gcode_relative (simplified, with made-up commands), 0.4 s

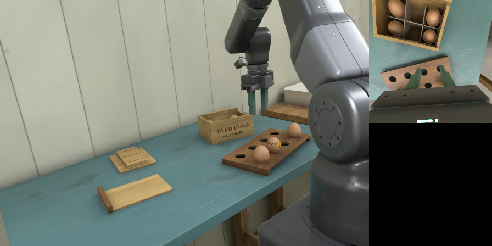R 526 -299 113, 1 0 -100, 2 -100 0, 48. Base. Camera -143 460 405, 79 -53 -30, -59 -80 -11

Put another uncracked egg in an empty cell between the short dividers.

G91 G1 X-80.9 Y-40.0 Z-3.3 A0.0 B0.5 C-14.3 S48.0
